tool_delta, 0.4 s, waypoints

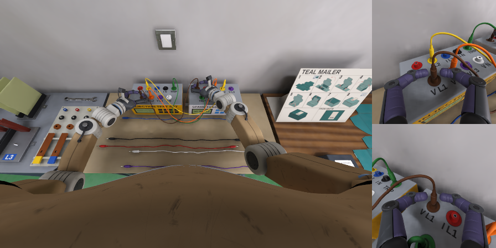R 64 525 525, -47 34 81, 87 0 50, 22, tips 0 -20 130, 0 18 130. L -244 528 458, 40 35 85, 91 0 -42, 21, tips 0 19 130, 0 -18 131. Base. Head 0 63. Camera 671, 0 89 45, 100 0 0

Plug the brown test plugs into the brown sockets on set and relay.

R535500458496495490499t500501500i500500500 L499497471504491518499t500500500i500500500 B500500500 E499499
